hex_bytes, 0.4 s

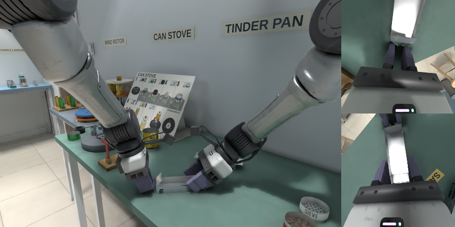R 56 327 483, -76 64 -5, -7 0 100, 43. L -72 331 474, 29 96 3, 8 1 -100, 19. Base. Camera 351, 0 28 96, 100 1 0

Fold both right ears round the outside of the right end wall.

8008008008008008009708467FF815800800800C0E800800800
